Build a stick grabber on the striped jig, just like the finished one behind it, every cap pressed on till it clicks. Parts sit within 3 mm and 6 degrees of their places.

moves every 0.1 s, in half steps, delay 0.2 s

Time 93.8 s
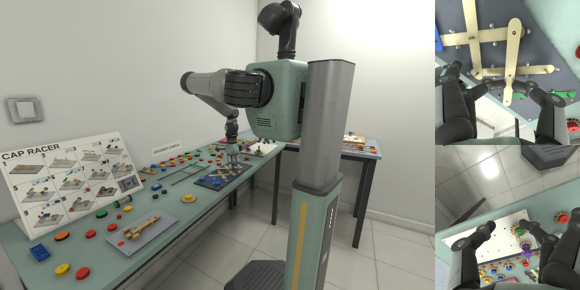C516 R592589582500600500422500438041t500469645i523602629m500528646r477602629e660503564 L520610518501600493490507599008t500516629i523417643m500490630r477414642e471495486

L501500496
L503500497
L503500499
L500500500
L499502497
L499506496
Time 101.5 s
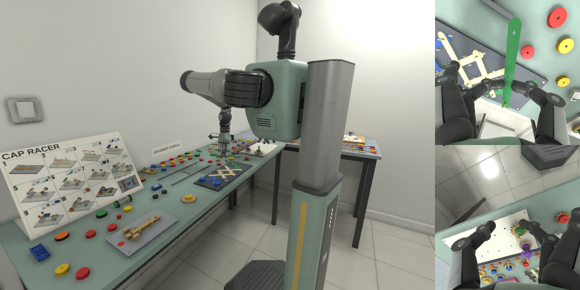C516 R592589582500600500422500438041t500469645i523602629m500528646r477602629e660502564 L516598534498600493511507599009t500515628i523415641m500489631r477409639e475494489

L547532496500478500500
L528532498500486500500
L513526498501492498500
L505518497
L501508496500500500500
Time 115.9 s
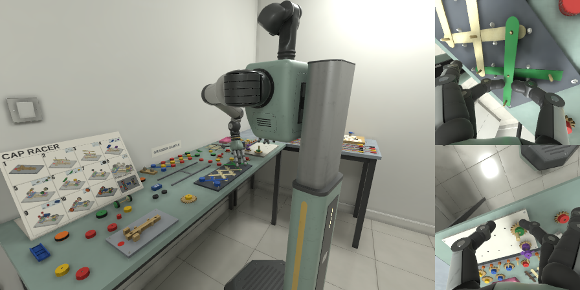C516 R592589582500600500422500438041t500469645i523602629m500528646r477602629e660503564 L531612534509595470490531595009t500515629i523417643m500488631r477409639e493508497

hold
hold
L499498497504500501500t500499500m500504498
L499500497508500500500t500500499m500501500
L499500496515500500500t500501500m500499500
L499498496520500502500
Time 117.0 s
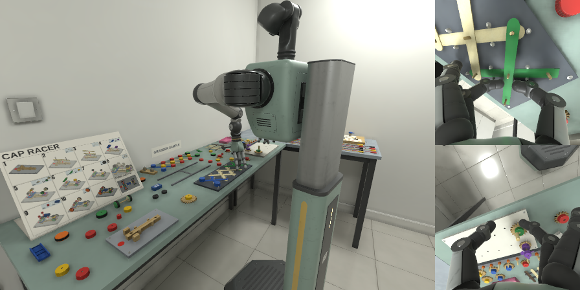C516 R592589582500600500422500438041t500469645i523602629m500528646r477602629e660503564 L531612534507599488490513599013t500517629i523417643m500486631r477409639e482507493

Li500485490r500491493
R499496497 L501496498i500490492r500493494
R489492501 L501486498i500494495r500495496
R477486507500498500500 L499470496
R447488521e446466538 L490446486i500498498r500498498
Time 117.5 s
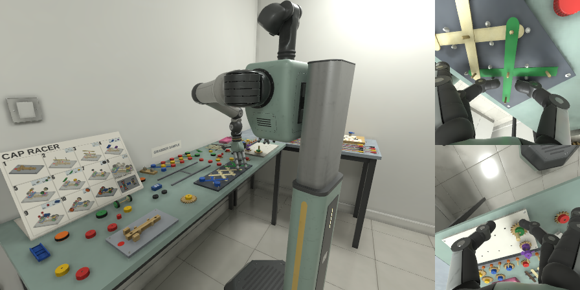C516 R591588583500600500422500438041t500469645i523602629m500528646r477602629e659502564 L532611534507599489490512599024t500522629i523400631m500480631r477399631e482506493

R416494535499496502500e412448554 L477424474501498498500
R385496540499496502500 L453418448503496499500e433440458
R370496535499496502500 L432428422502494501500e416428439
R359496521499496502500 L417444403502494501500e409440422
R360496505499496502500 L408464392502494501500e402462403
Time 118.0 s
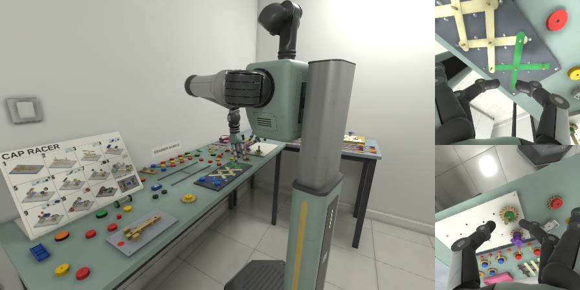C516 R566587592499600499424499435041t500469645i523602629m500528646r477602629e634490578 L522593524507599491487510599024t500522629i523398629m500480631r477398629e467492484

R360496486499496502500 L406480389502494501500
R363496468499496502500 L406492391501494503500
R371496450499496502500 L405496393501494504500
R376498434501496503500 L406498391501494504500
R386500421501496503500e390502485 L406500389501494504500e446494362
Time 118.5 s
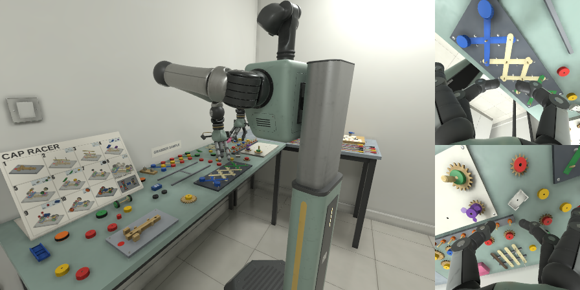C516 R529587587499600497426498432041t500469645i523602629m500528646r477602629e598486583 L496588496505600494481507598024t500522629i523398629m500480631r477398629e443486454

R402502417499496502500e402502480 L406500391503494505500e459496353
R422516421499496504500e417514478 L406498391503494505500e471504342
R443536434499496502500 L407498394501494504500e487512339
R464552455 L407500394501494504500e504518332
R479560473499498502500 L407500396503494505500e522526333
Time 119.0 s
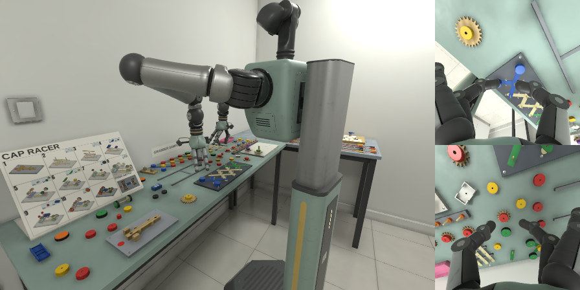C516 R505590568498600497429497430041t500469645i523603629m500528646r477603629e572489578 L472588469503600496476504597024t500522629i523398629m500480631r477398629e434486411

R492556485 L408498398503494503500e539540340
R499544496 L410498399501494503500e549550354
R504524499 L420498406501494503500
R504512501 L429500417501494503500
L447498440501494503500
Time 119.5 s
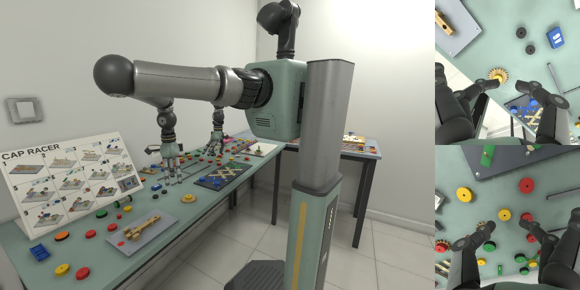C516 R500604563498600497430496429041t500469645i523603629m500528646r477603629e567496576 L446588441501600499471501596024t500522629i523398629m500480631r477398629e445498369

L463498457
L480498477499498502500
L492498491
L499498497
hold
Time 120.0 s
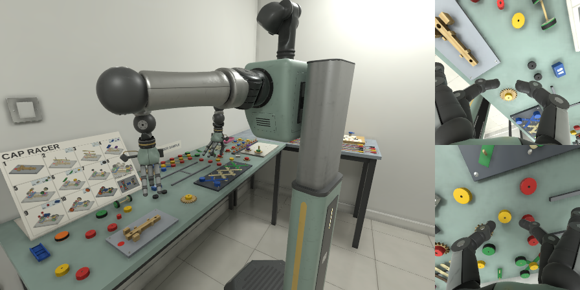C516 R500605563498600497430496429041t500469645i523603629m500528646r477603629e567497576 L435588428500600501468500595024t500522629i523398629m500480631r477398629e452502359

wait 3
R504500501
R505500504
R505500504
hold
hold
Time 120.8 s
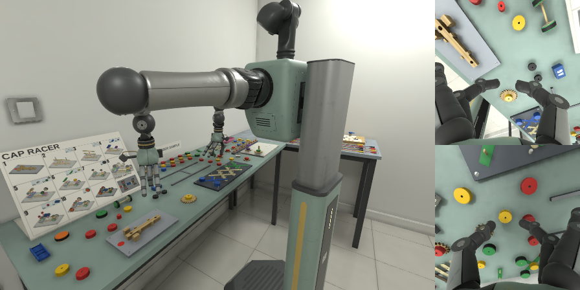C516 R501605563498600497430496429041t500469645i523603629m500528646r477603629e567497576 L435588428500600500468500595024t500522629i523398629m500480631r477398629e452502359

R504510501
R504522501
R503534503
R503536503
R504526501
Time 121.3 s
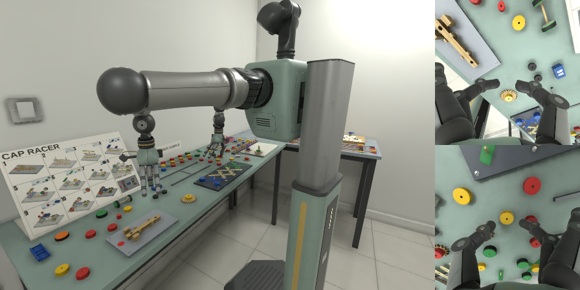C516 R501608564498600497430496429041t500469645i523603629m500528646r477603629e566500576 L435588428500600500468500595024t500522629i523398629m500480631r477398629e452502359

R502512501
hold
R502506501
hold
hold
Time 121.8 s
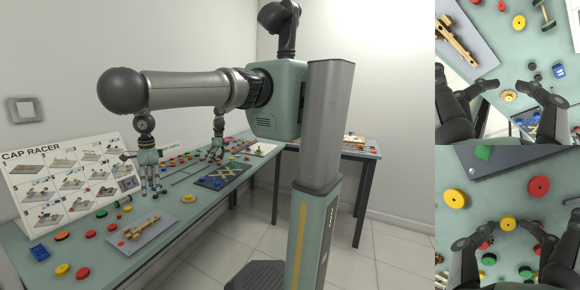C516 R501613564498600498429497429041t500469645i523603629m500528646r477603629e565502576 L435588428500600500468500595024t500522629i523398629m500480631r477398629e452502359

R503502499t500501500m500499500
R503500499t500505500m500495500
R503498499t500508500m500492500
Rt500502500m500499500
Rt500511497i500497502m500484495r500497502
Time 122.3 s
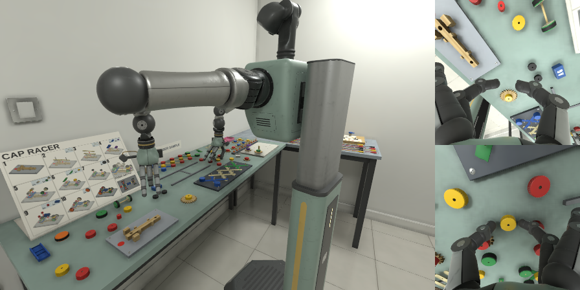C516 R501613564498600497430497429034t500473645i523603629m500524646r477603629e566502576 L435588428500600500468500595024t500522629i523398629m500480631r477398629e452502359

Rt500524490i500494505m500465483r500494505
Rt500536482i500494505m500452468r500494505
R502496501t500537480i500494505m500452465r500494505
R502486501t500537479i500494505m500451464r500494505
R503474499500498500500t500536480i500493505r500493505
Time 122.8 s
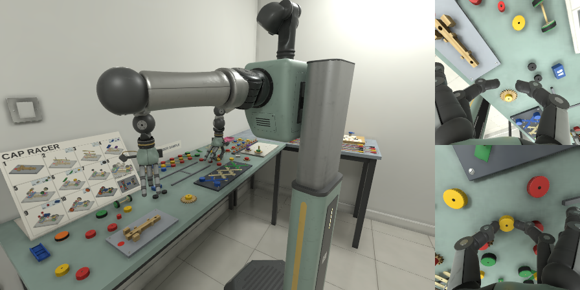C516 R501612564498600497430496429022t500478643i523595635m500518645r477595635e566502576 L435588428500600500468500595024t500522629i523398629m500480631r477398629e452502359

R507458490500486500500i500493504r500493504
R512446476500470500500i500493504r500493504
R520450450500440500500i500493504r500493504e499452496
R531466422500414500500i500493504r500493504
R538482397500402500500i500493504r500493504
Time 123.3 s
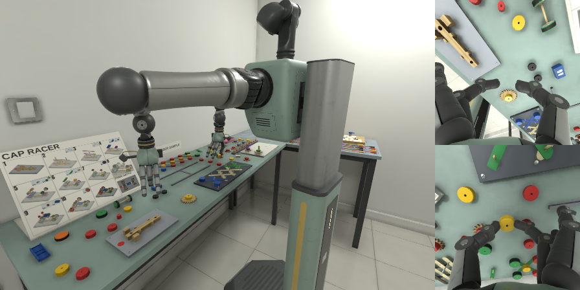C516 R503602558498600496450496414022t500479643i523586641m500518645r477586641e568493576 L435588428500600500468500595024t500522629i523398629m500480631r477398629e452503359

R542492383500398500500
R542498383500396500500i500496502r500496502e461478477
R539498395500398500500e454476471
R534500412500406500500e456482472
R528502429500414500500e460490473
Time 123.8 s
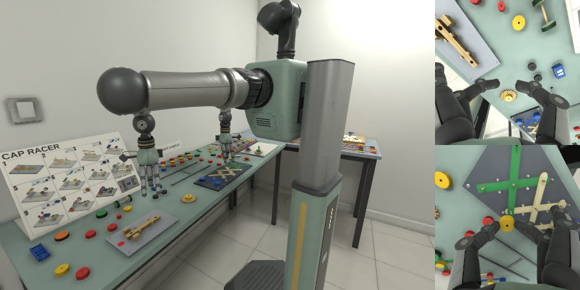C516 R513599529501600497542496409022t500479643i523579645m500518645r477579645e560486571 L435588428500600500468500595024t500522629i523398629m500480631r477398629e452502359

R519504453500436500500e470496480
R513510471500458500500e478502485
R506512487498480499500
R504512495
R504506499499500502500
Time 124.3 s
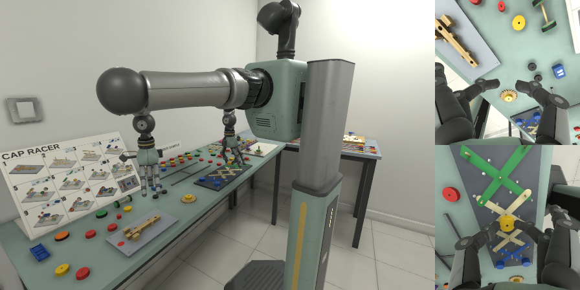C516 R518601517503600498582496443022t500479643i523578645m500518645r477578645e553485566 L435588428500600500468500595024t500522629i523398629m500480631r477398629e452502359

hold
R502498501500500500500
hold
hold
hold
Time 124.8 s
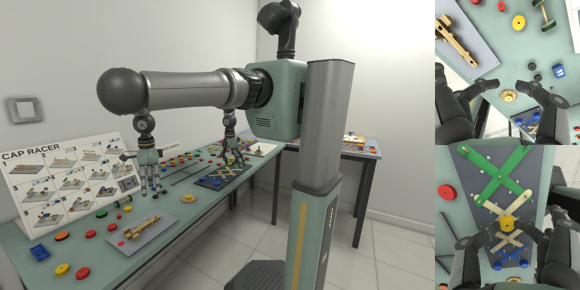C516 R518602517503600497582496444022t500479643i523578645m500518645r477578645e552486566 L435588428500600500468500595024t500522629i523398629m500480631r477398629e452502359

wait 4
R501508503
R499518504
R499518504
R502512501
R503510499
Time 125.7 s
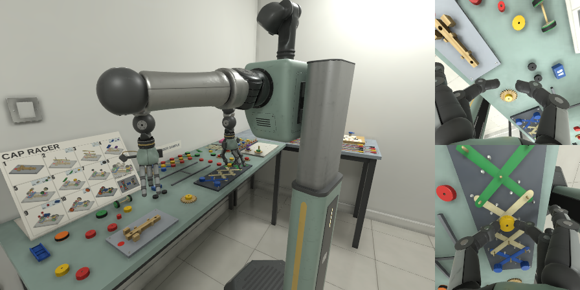C516 R517605518503600497582496444022t500479643i523578645m500518645r477578645e552488566 L435588428500600500468500595024t500522629i523398629m500480631r477398629e452502359

R503512499
R502512501
R502512501
R502510501
R504508499
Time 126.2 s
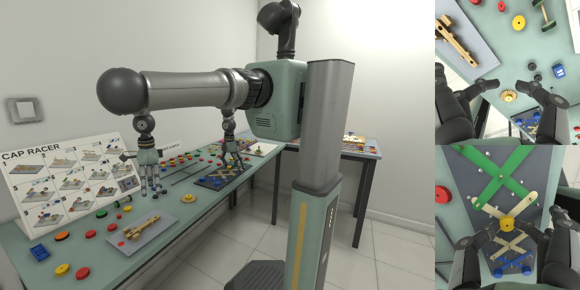C516 R517608517503600497582496443022t500479643i523578645m500518645r477578645e551491566 L435588428500600500468500595024t500522629i523398629m500480631r477398629e452502359

R504504499
hold
hold
R504512501
R504522501
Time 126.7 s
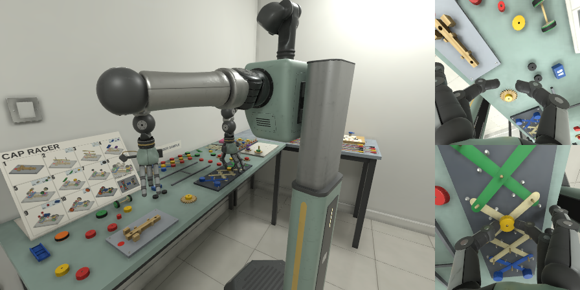C516 R517610517503600497582496443022t500479643i523578645m500518645r477578645e551491566 L435588428500600500468500595024t500522629i523398629m500480631r477398629e452502359

R504528499
R504534499
hold
Rm500451467
R506526502
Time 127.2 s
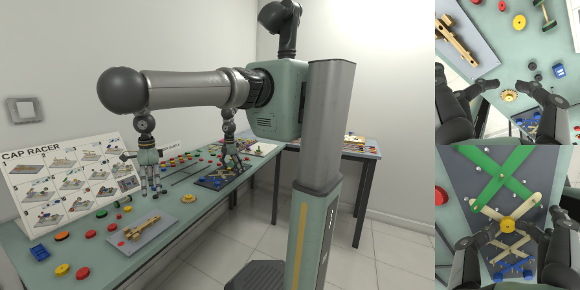C516 R517611517502600497582497444022t500480642i523578645m500519643r477578645e551493566 L435588428500600500468500595024t500522629i523398629m500480631r477398629e452502359

R506522500
R506514500
R506508502
R504502501
R504496501
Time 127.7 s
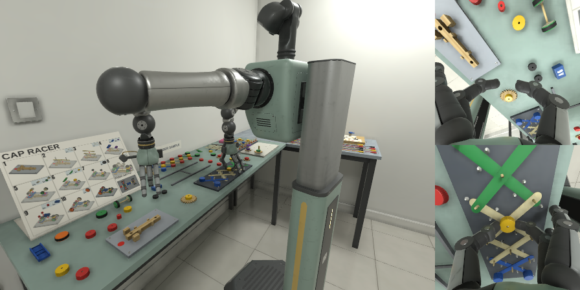C516 R517610517503600497583496444022t500480642i523578645m500519643r477578645e551492566 L435588428500600500468500595024t500522629i523398629m500480631r477398629e452502359

R504494501e495490494
R504494499e497490497
hold
Rm500450465
R502498501
